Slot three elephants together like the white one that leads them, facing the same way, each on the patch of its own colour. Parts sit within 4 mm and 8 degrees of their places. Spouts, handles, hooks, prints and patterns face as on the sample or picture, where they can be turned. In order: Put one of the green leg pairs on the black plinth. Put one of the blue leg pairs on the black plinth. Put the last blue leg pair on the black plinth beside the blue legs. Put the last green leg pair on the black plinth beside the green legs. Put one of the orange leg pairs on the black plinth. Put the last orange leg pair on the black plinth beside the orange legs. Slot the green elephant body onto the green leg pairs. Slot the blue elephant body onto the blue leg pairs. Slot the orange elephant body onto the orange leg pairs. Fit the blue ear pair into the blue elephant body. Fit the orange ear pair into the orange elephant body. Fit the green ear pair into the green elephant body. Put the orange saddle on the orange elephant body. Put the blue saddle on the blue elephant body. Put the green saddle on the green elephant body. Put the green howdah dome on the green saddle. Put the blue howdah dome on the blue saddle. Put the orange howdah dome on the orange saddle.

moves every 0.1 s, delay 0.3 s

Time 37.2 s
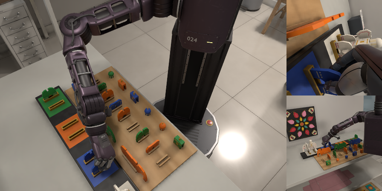C552 R466674315466587464573500431002t512530604i519546605m505544605r491536547l482535543e445609404

R502502501501500499500
hold
hold
hold
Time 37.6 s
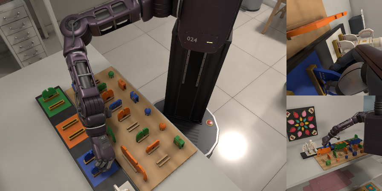C552 R466675315467587464573500431002t512530605i519545605m505544605r491536547l482535543e445610403

R502497501
R502493500
R502488500
R501487500
R501490501
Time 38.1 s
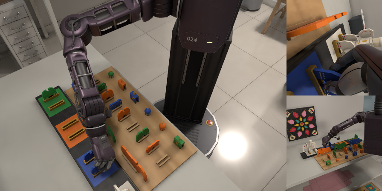C552 R466675315467588465573500431002t513530605i519545605m505544605r491536547l482535543e445609403

hold
hold
Rt501509497m500497498
hold
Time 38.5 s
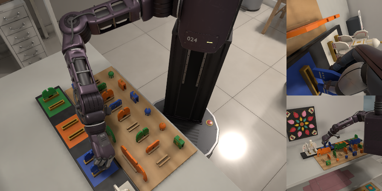C552 R467671315467588465573500431002t513530605i519546605m505544605r491536547l482535543e445608404

R501500501498500502500
R502501502496499506500
R503503502494499507500
R503504502495500506500
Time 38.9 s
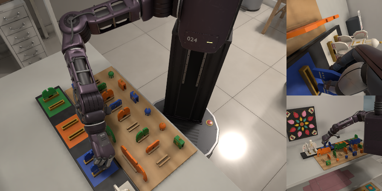C552 R467671315467588465573500431002t513530604i519546605m505545605r491536547l482535543e445608404

R502505502497500504500
R501505501
R501504500499500501500
R501503500499500501500
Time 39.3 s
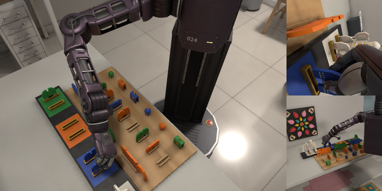C552 R467672315461582459573501432002t513531604i519546605m505545605r491536547l482535543e444611406

R500501500
Rt500508497
hold
R501500500
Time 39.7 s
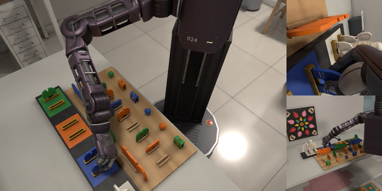C552 R467674315459581458573501432002t513531604i519546605m505545605r491536547l482535543e445612406

hold
hold
R501499501498501500500
R501500502497502499500
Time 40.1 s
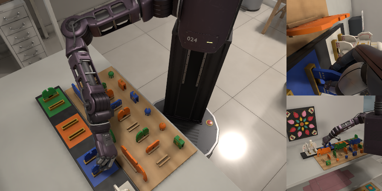C552 R467674315459581458573501432002t513531604i519546605m505545605r491536547l482535543e445612406

R502502502496501501500
R502502501496500502500
R502504501498500502500
R502504501
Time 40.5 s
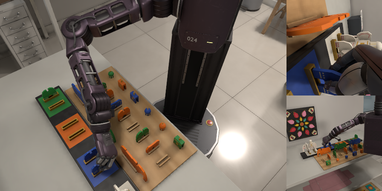C552 R467674315459580456572499431002t513531604i519546605m505545605r491536547l482535543e444614407

R502505501500500501500
R501504500
R501503500
hold
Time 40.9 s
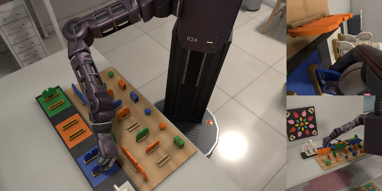C552 R467675316458578454572499431002t513531604i519546605m505545605r491536547l482535543e445616408

hold
Rt500506498i500497499
Rt500502500i500499500m500499500
Rt500499500i500501500m500501500
